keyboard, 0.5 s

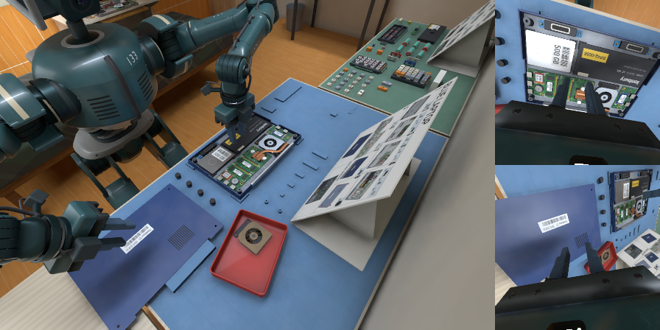R -266 469 229, 37 82 44, 53 -57 63, 31. L -47 510 552, -1 100 0, 65 0 76, 30. Base. Camera 594, -3 76 65, 100 3 0

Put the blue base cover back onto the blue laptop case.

B -22 -11 -0.2
